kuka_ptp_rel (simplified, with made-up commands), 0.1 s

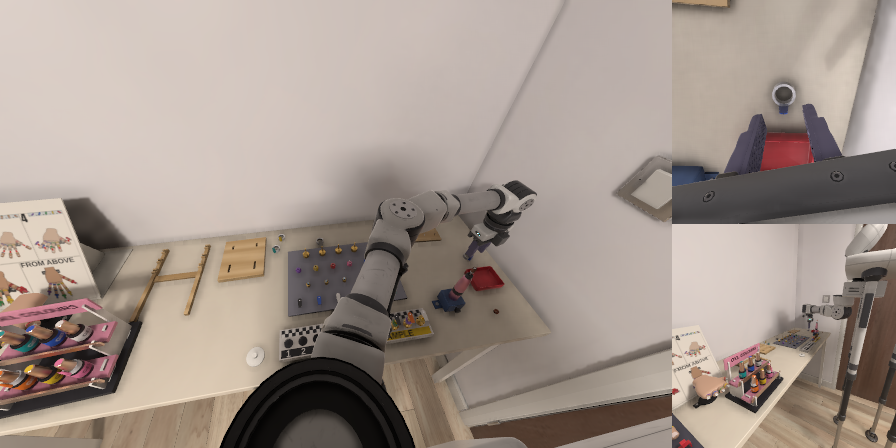R joints 27 89 95 57 89 86 83, 620 -543 52, 1 1 -100, 22 -98 -1, 39. Torso joints 636. Base. Head -10 45. Camera 250 -14 630, 70 -12 -71, -17 -98 0

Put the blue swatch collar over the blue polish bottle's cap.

PTP_REL {A1 0.09, A2 -0.80, A3 0.42, A4 -0.64, A5 0.37, A6 -0.81, A7 0.47}
GRIP(34.5)
